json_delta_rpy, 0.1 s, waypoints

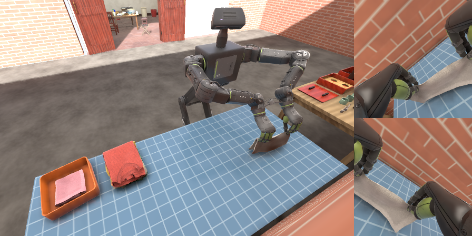R 561 -26 923, 20 -1 -98, 98 -7 20, 0, tips 15 37 125, 21 51 126, 4 51 125, -13 47 121, -28 49 109. L 573 137 924, 18 -1 -98, -98 6 -18, 0, tips 16 -40 124, 22 -55 127, 3 -50 125, -12 -47 122, -28 -49 110. Base. Camera 878 -704 1607, -67 31 -68, 42 91 0

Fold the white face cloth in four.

{"right": {"position": {"x": -11.5, "y": 1.2, "z": -15.0}, "rotation": {"roll": -0.2, "pitch": -3.4, "yaw": -0.1}, "thumb": {"thumb_x": 3.7, "thumb_y": 32.0, "thumb_z": -15.5}, "index": {"index_x": -1.8, "index_y": -19.4, "index_z": -9.4}, "middle": {"middle_x": 1.1, "middle_y": -8.8, "middle_z": -4.8}, "ring": {"ring_x": 0.0, "ring_y": 0.8, "ring_z": -0.1}, "little": {"little_x": 0.0, "little_y": -0.1, "little_z": 0.0}}, "left": {"position": {"x": -12.1, "y": 1.0, "z": -15.9}, "rotation": {"roll": -0.1, "pitch": -1.5, "yaw": 0.2}, "thumb": {"thumb_x": 2.4, "thumb_y": -31.1, "thumb_z": -15.3}, "index": {"index_x": -2.7, "index_y": 20.2, "index_z": -8.8}, "middle": {"middle_x": 1.9, "middle_y": 7.0, "middle_z": -3.8}, "ring": {"ring_x": 0.0, "ring_y": 0.1, "ring_z": 0.0}, "little": {"little_x": 0.0, "little_y": 0.1, "little_z": 0.0}}, "base": {"forward": 0.1, "left": 0.6, "turn_left": 0.0}}
